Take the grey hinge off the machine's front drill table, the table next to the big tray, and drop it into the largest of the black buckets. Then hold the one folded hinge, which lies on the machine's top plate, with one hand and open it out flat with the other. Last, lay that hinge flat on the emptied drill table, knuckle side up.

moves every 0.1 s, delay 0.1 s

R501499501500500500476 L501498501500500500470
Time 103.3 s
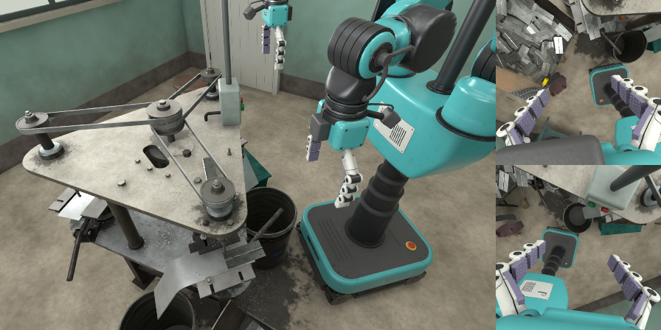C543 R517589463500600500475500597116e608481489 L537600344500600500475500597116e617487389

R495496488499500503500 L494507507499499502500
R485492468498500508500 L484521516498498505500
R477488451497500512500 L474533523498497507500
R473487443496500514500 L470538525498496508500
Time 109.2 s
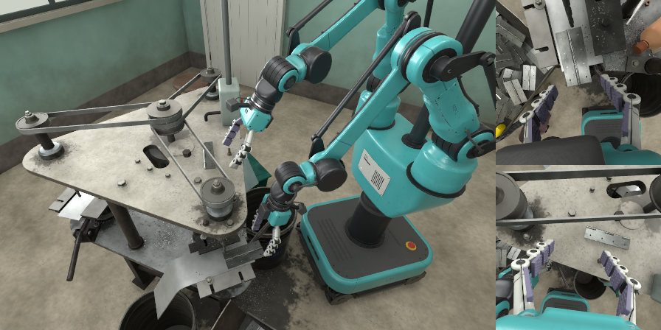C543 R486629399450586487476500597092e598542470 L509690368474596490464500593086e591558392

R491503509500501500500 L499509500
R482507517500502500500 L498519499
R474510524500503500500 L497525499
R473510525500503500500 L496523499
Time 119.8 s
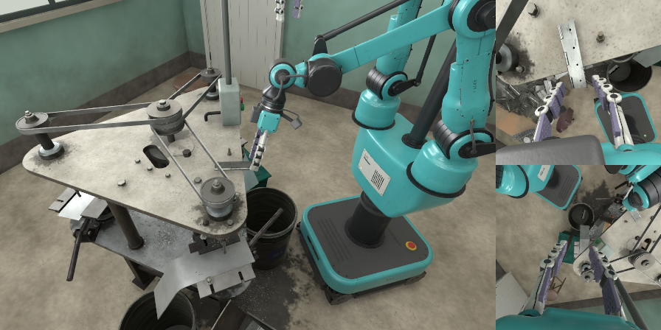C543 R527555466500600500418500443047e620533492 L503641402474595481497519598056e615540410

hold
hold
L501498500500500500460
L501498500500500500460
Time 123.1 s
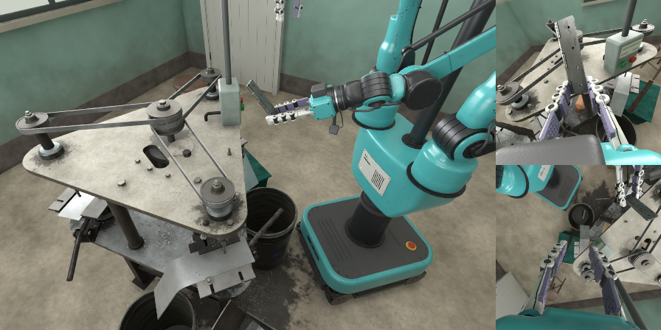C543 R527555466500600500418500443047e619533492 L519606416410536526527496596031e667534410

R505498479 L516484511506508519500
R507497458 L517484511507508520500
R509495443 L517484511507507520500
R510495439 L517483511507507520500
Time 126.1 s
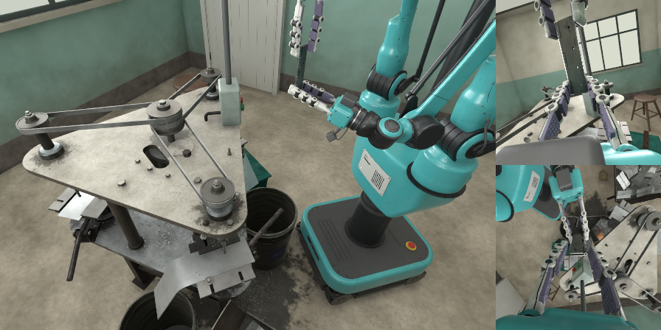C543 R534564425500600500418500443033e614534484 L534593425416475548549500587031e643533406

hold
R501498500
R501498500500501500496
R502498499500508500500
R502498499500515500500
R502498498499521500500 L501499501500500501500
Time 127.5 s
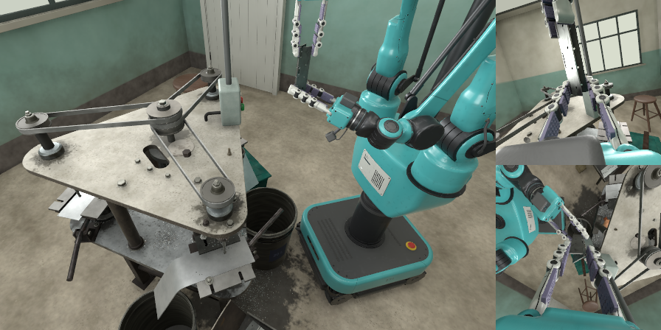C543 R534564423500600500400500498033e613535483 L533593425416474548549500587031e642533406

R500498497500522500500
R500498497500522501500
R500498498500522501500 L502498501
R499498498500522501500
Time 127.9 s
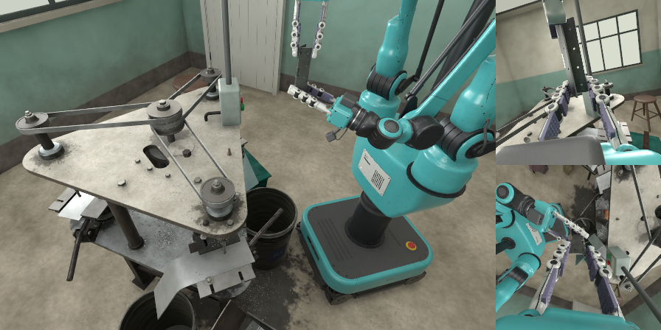C543 R534564421500600500404500529033e612535482 L533593425416474547549500587031e642533406

R499498498499521500512
R499498499499515500500
hold
hold
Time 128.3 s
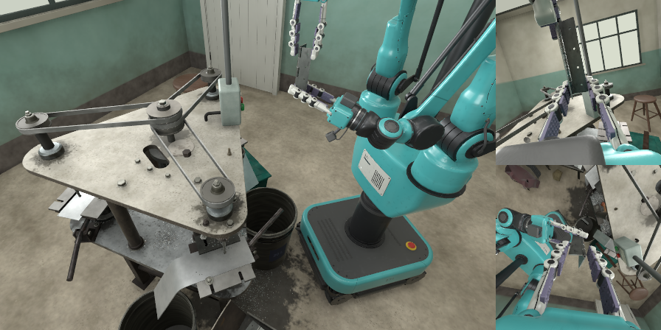C543 R533564421500600500414501551045e611535481 L534593425416474548549500587031e642533406

R501497501
R502488501
R502479501
R506479500
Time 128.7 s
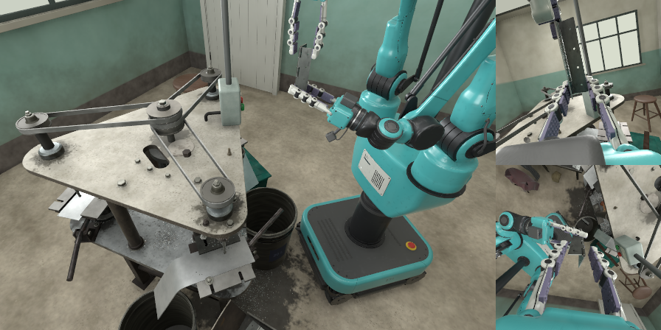C543 R533562421500600500414500551045e610536480 L534593425416474548549500587031e642533406

R510485500500497500474
R509492500500481501500
R506495501500463501500
R502498501500451500500
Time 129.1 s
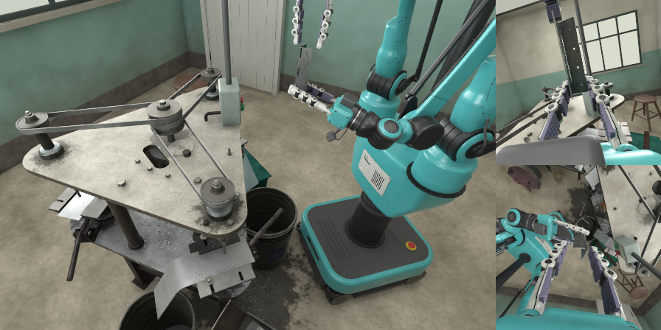C543 R536557420500600500408500539029e610536480 L534593425416474548549500587031e642533406

R501499501501447500500
R500499501500446500500
R501498500500445500500
R501498501500445500500
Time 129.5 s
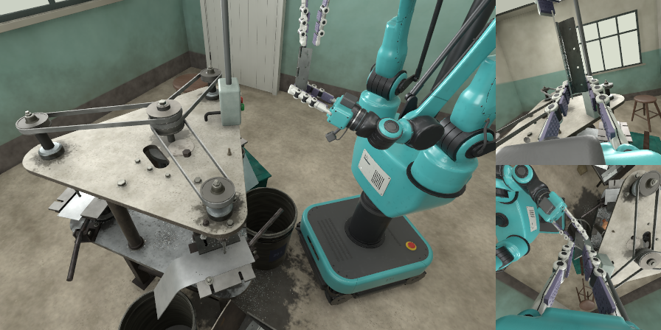C543 R536557421500600500403500474019e610536480 L534593425416474548549500587031e642533406

R501499501500446500500
R501499501500446500500
R501500501500449500500
R501506501500465500500
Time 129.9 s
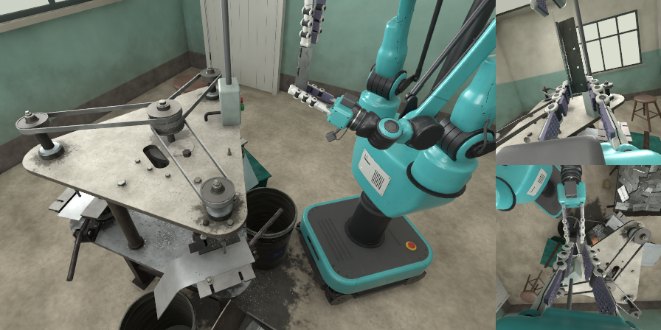C543 R536557421500600500442500419019e610536479 L534593425416474548549500587031e642533406

R502513501500483500500
R502517501
R501516500
R501510500
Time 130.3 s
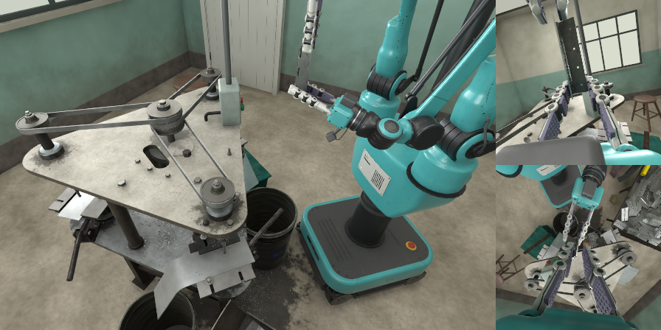C543 R536562421500600500462500408019e613535482 L534593425416474548549500587031e642533406

hold
hold
R501499501500500501481
hold
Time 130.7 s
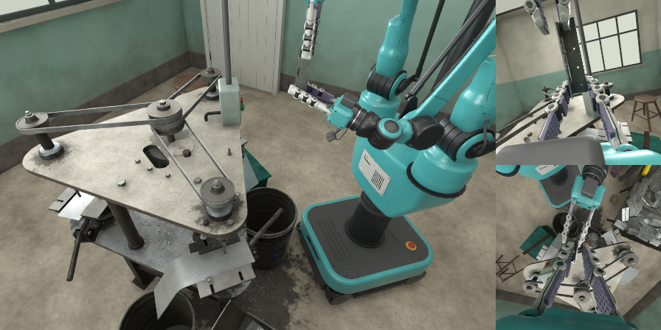C543 R536564420500600500461500408019e613535482 L534593425416474548549500587031e642533406

hold
hold
hold
hold
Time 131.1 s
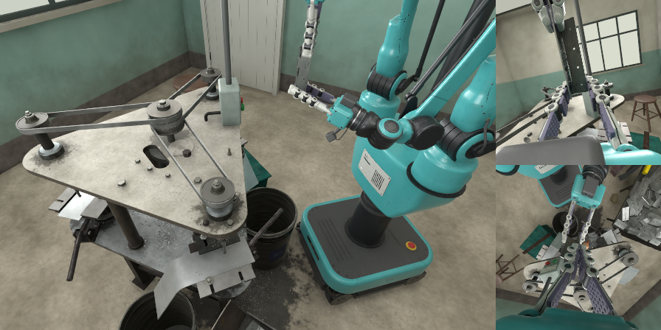C543 R536564421500600500461500408001e614535482 L534593425416474548549500587031e642533406

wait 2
L501499501500500500540
L501499501500500500540
L501498501500500500540
L501498501500500500540
L501498500500500500537
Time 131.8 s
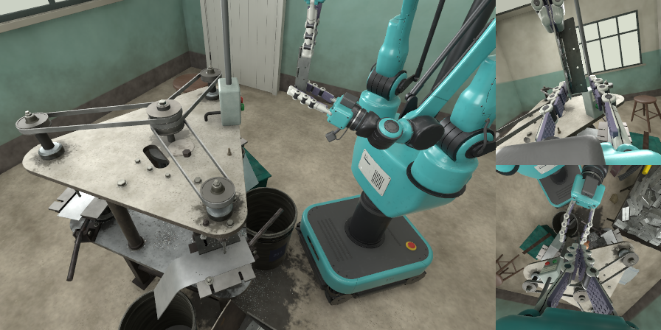C543 R536564420500600500461500408001e614535482 L534593426416474547549500587069e642533406

hold
hold
L501499501
R501498501500510500500 L503499501
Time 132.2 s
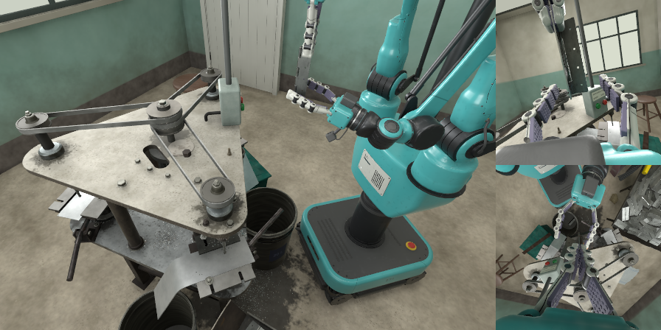C543 R536564420500600500461500408001e614535482 L534593425416474547549500587082e642533406

R501498501500528500500 L507499502
R501498501500544500500 L511499501
R502498501500552500500 L514499500
R502498501500554500500 L515499499
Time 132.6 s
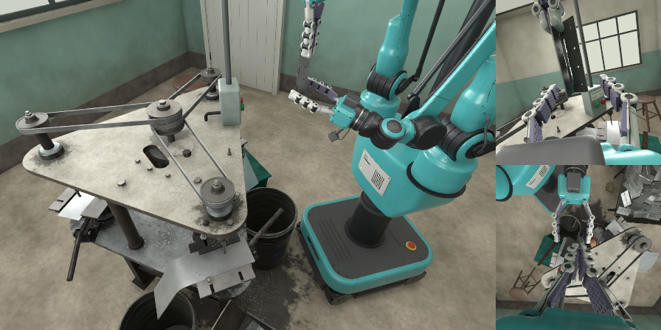C543 R536564421500600500425500434001e614535482 L537593425416474547549500587082e644533407

R501498501500555500500 L516499497
R501498500500555500500 L516499496
R501498500500555500500 L516499494
R501498501500544500500 L513499494
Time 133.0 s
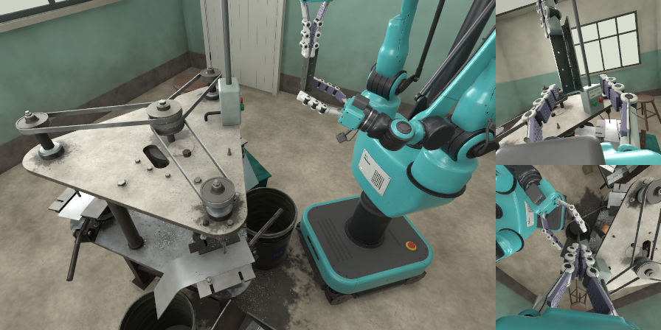C543 R536564420500600500400500497001e613535482 L542593424416474547549500587082e648533407

R501498501500526501500
hold
L501498501
L501498501499500500460
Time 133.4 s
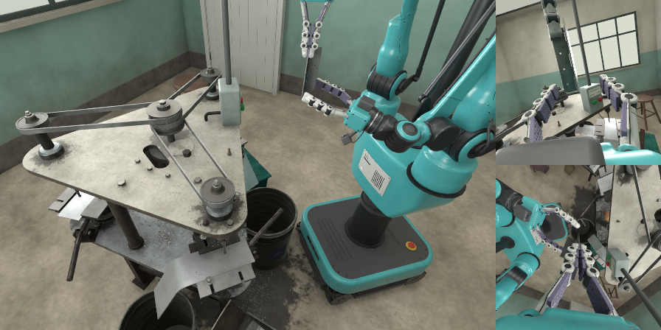C543 R536564420499600500402499520001e614535482 L544593423416474547549500587082e649533408

L501498501499500500460
L501498501500500500460
L501498501500500500460
L501499501500500500460
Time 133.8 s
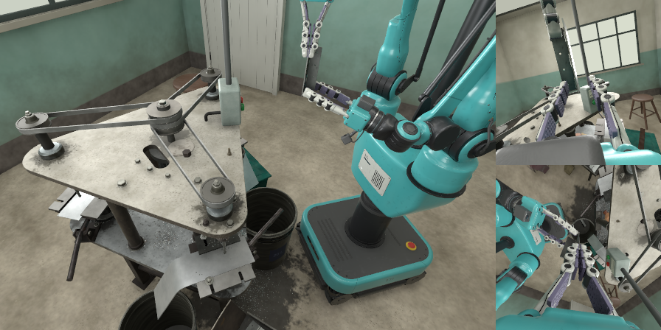C543 R536564420499600500402499520001e614535482 L544593423416474548549500587027e650533408

L501499500500500500474
hold
hold
R501498501499510500500 L503498500
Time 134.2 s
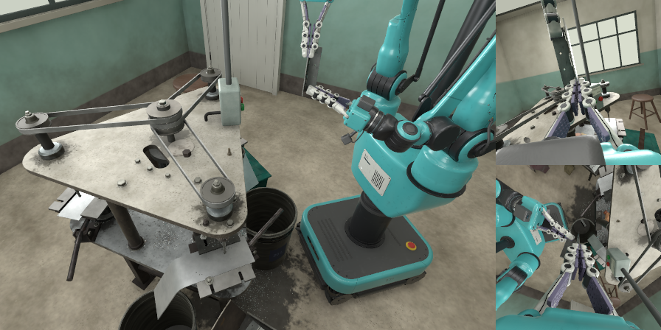C543 R536564420500600500402500520001e614535482 L544593423416474547549500587001e650533408

R501498501499527500500 L506498499
R501498501500541500500 L508498497
R501498500500548500500 L509498496
R501498500500550500500 L508498494
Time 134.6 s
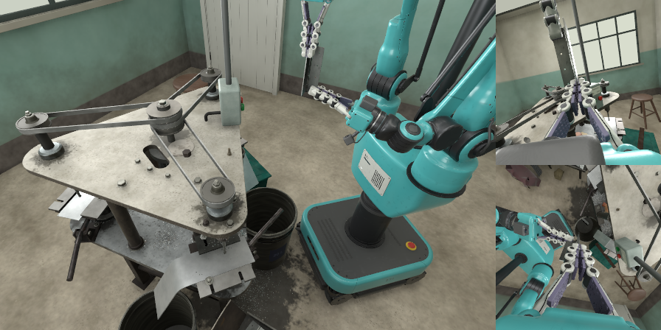C543 R536564421500600500419500559001e613535482 L546593422416475548549500587001e652533408

R501498500500550500500 L507498493
R501498501500550500500 L505498492
R501498501500550501500 L504499492500500501500
R501498501500551500500 L503499491
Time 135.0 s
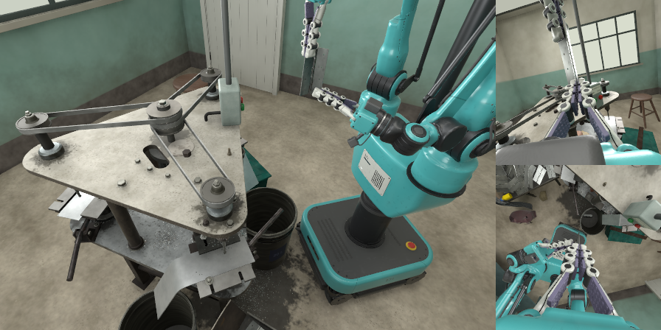C543 R536564420500600500470500595001e614535482 L547593419416475548549500587001e652533409

R501498501500551500500 L501498491
R500498501500551500500 L500498491
R501498501500550500500 L498498492
R501498501500550500500 L497498492
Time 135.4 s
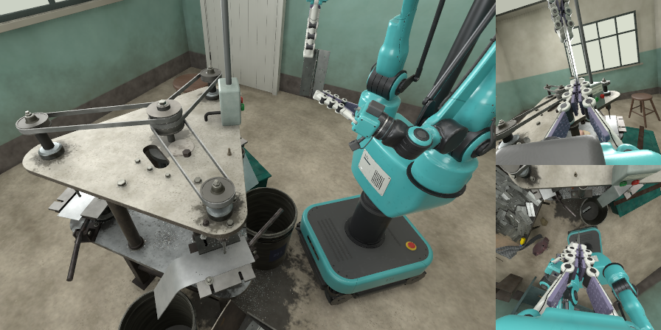C543 R536564420500600500525500597001e614535482 L547593416416475548550500587001e651533408

R501498501500551500500 L496498493
R501498501500541500500 L496498495500500501540
R501498501500524500500 L498498498500500501540
L500498500500500501540
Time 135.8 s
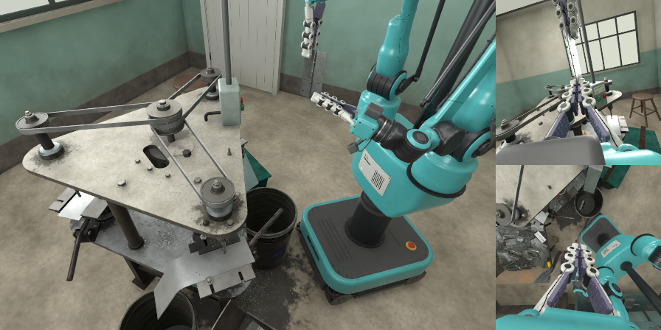C543 R536564420500600500575500566001e614535482 L545593413416474548550500587006e648533407

R501498501 L501498501501499500540
L501498501501500500540
L501499501500500500531
hold
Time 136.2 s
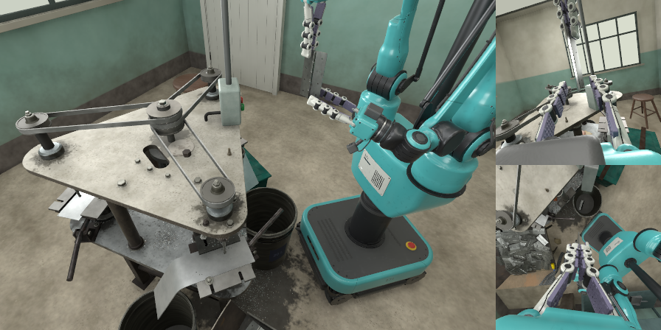C543 R536564420500600500576500565001e613535482 L545593413416474548550500587046e647533406

hold
L501498500
hold
hold
